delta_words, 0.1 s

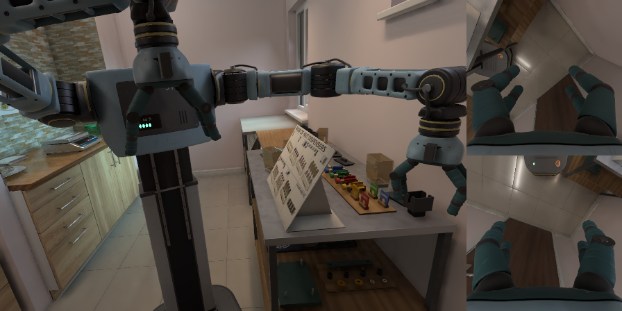R -106 84 389, 0 100 0, 92 0 38, 112, tips 19 -66 131, 19 66 131, -19 66 131, -19 -66 131. L 374 268 452, -1 100 0, 67 0 -74, 72, tips 19 44 131, 19 -44 131, -19 -44 131, -19 45 131. Base. Camera 494, -3 30 95, 100 9 0

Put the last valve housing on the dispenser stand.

R right 0 tipaway 0i500500500m500500500 L right 8 down 1 away 11 cw 1 close 12t500493500i500511500m500510500r500489500 B500500500
